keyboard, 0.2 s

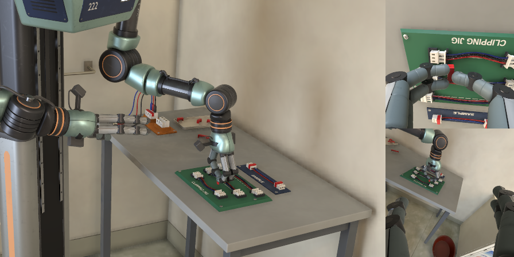R -124 457 1204, 78 29 55, 62 -45 -64, 126, tips 0 -75 146, 12 74 147, -12 74 147. L 123 691 1485, 8 100 -3, -46 7 88, 3, tips 0 12 130, 12 -8 131, -12 -8 131. Base. Camera 736, 2 34 94, 100 -6 0

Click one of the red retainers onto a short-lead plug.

L> d1 f6 s17 i1 e1 j3 x2
